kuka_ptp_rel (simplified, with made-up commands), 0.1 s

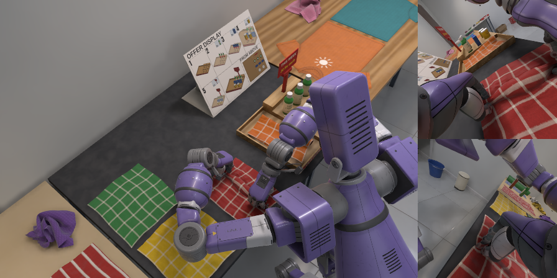R joints 139 5 -103 116 99 -36 -3, 279 177 14, -1 1 -100, -37 93 2, 0, tips 15 35 124, 24 46 124, 3 45 125, -12 47 122. L joints 103 74 -66 115 106 -63 -35, 461 224 14, 0 0 -100, -34 94 0, 1, tips 16 -45 119, 21 -60 124, 4 -63 123, -13 -62 121. Torso joints 273. Base. Camera -282 653 1256, 57 -29 -77, -48 -88 -3

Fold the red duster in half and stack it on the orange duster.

L: PTP_REL {A1 -0.29, A2 0.48, A3 0.09, A4 0.01, A5 0.40, A6 0.24, A7 -0.61}
L: GRIP(0.0)
L: SET_thumb({thumb_x 0.0, thumb_y -1.6, thumb_z 0.0})
L: SET_index({index_x 0.5, index_y 1.8, index_z -1.0})
L: SET_middle({middle_x 0.0, middle_y 1.9, middle_z -1.2})
L: SET_ring({ring_x 0.0, ring_y 1.9, ring_z 0.0})
